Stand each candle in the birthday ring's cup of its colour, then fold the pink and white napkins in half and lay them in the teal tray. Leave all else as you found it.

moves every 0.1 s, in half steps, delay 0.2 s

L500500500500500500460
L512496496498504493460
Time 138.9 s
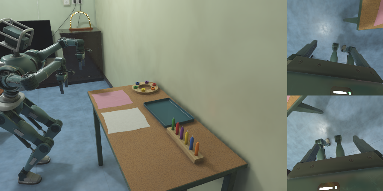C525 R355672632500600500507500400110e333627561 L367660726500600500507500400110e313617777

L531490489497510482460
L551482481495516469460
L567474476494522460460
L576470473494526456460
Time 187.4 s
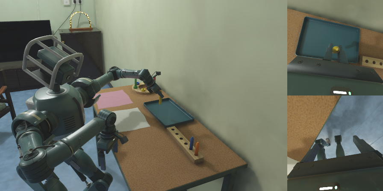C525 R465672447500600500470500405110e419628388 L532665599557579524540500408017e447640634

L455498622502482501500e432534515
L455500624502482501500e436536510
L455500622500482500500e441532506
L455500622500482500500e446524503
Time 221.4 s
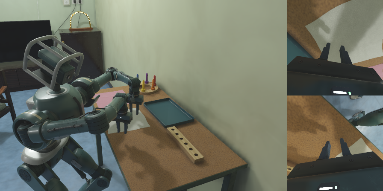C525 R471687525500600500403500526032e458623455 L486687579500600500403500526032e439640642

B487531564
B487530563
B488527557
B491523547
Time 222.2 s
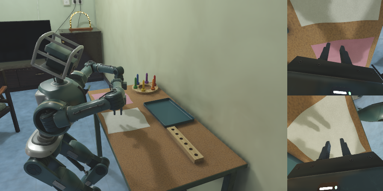C525 R458688575500600500400500495032e468623501 L456687631500600499400500495032e395641674

B507513522
B510521534
B513527543
B514532550
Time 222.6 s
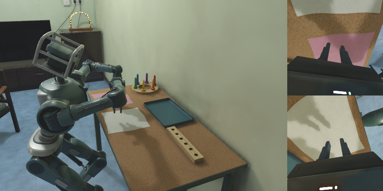C525 R458687580500600500400500491032e471623506 L454687636500600500400500491032e392641677

B515534554
B515534554
B515532551
B513528545
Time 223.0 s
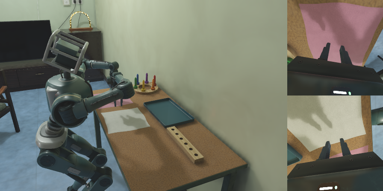C525 R456687608500600500403500475032e481623541 L442687662500600499403500475032e372641694

B511522537
B508516527
B504509515
hold
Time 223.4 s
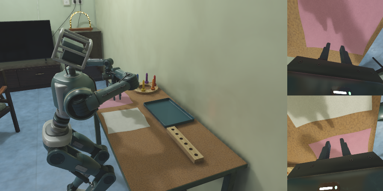C525 R452688627500600500407500463032e484623560 L431687680500600499407500464032e360641702

hold
hold
hold
hold
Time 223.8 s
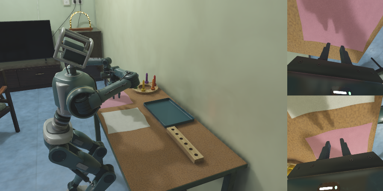C525 R450687631500600500408500461032e484623565 L429687683500600500408500461032e357641703

hold
R498514499 L498514499
R496528499 L496530501
R493544496 L492548499
R491554495 L489556501
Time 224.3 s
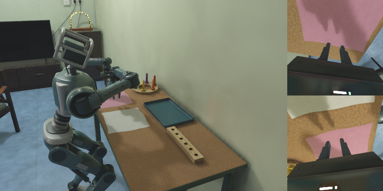C525 R450688631500600500408500461032e484624565 L428688683500600500408500461032e357641703

R494546498 L494548500
R498530499 L496532501
R498522499 L498522499
R498518499500502500468 L500518500500500500468
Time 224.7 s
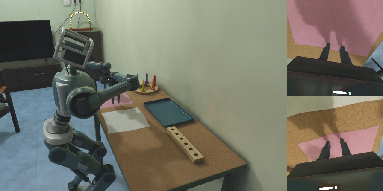C525 R449698631500600500408500461032e485629566 L427699683500600500408500461032e355642703

R500512500 L502512501
R500510500500500500500 L500510500
hold
hold
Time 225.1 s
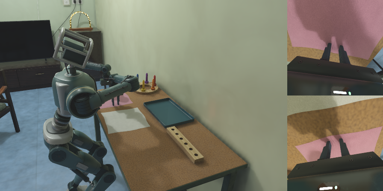C525 R448701630500600500408500462023e485630567 L427701683500600500408500461021e355643703

hold
hold
hold
hold
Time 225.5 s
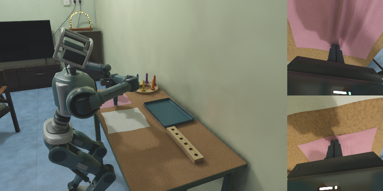C525 R448701630500600500408500462002e485630567 L427701683500600500408500461002e355643703

R502508501 L499508502
R502506501 L499506502
R502498501 L499498502
R503490499 L499490502
R503488499 L499488502
L500494500
hold
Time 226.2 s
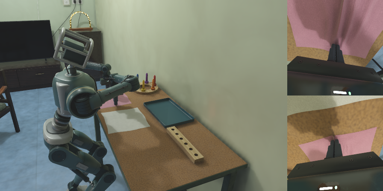C525 R448700630500600500408500462002e485630566 L427700683500600500408500461002e354643703

hold
R500488500 L500488500
R500472500 L499472502
R501446498 L499446502
R501422498 L499422502
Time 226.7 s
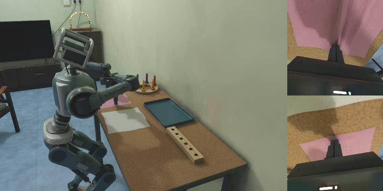C525 R449698631500600500408500462002e485628566 L427698683500600499408500461002e354642703

R501400498 L499400502
R503390497 L502390501502500501500
R516390490501500498500 L514392496503500499500
R535400484501500496500 L531402489503500497500
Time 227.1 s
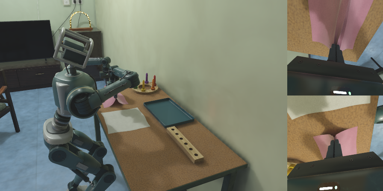C525 R449680630500600501408500462002e484618563 L427680683501600499408500461002e357640703

R561424476502500494500 L557424479504500495500e568454510
R583450466501500490500 L580448469505500491500
R602474460502500486500 L599472463506500489500
R612492455505500485500 L609492458506500487500
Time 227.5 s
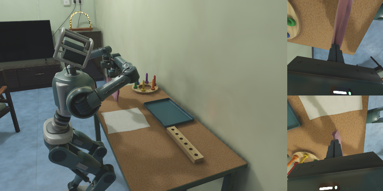C525 R456662628503600502408503462002e484612557 L433662681503600501408503461002e367634705

R616502454505500485500 L613502457507500485500
R619504453505500485500 L614504455505498485500e592470482
R617506452503498484500 L613504457505498485500e590472475
R617506452503498484500 L613502457507500485500e592478469
